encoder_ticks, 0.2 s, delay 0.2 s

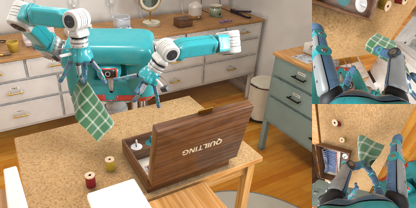R joints 134 35 -95 73 -50 90 65, 460 -29 294, 8 1 -100, -100 5 -8, 0, tips 0 -3 121, 82 0 119, 0 10 120, -76 0 122. L joints 101 78 -74 118 -54 62 58, 407 150 210, 6 -55 -83, 100 -1 8, 62, tips 0 38 123, 96 0 108, 0 -38 123, -97 0 108. Torso joints 340. Base. Camera 1482 256 794, -87 -2 -50, -3 100 0
3575,2444,968,2879,1476,3073,2783,0,0,-3,121,82,0,119,0,10,120,-76,0,122,3202,2934,1205,3387,1430,2748,2703,62,0,38,123,96,0,108,0,-38,123,-97,0,108,340,0,0,2048

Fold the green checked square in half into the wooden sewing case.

3602,2479,964,2928,1509,3079,2797,0,0,6,115,85,0,117,0,0,114,-76,0,122,3078,2972,1236,3456,1492,2576,2622,60,0,37,124,97,0,108,0,-37,123,-96,0,108,339,0,0,2048
